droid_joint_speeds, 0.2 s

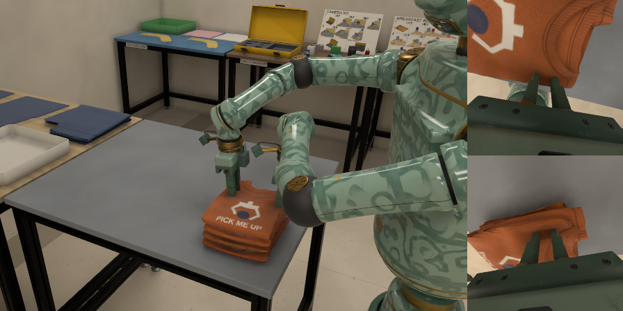R joints 86 32 -96 86 116 -95 -82, 498 -158 91, -10 3 -99, -25 -97 0, 22. L joints 69 -9 -85 85 95 -116 115, 370 -131 88, 10 -3 -100, -25 -97 0, 22. Torso joints 339. Base. Camera 400 801 686, 9 -89 -45, -99 -12 3

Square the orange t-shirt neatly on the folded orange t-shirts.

[-0.01, 0.00, 0.00, -0.02, 0.00, 0.00, -0.02, 0.80, 0.00, 0.00, 0.00, 0.00, 0.00, 0.00, 0.00, 0.80, 0.000, 0.000, 0.000, 0.00]
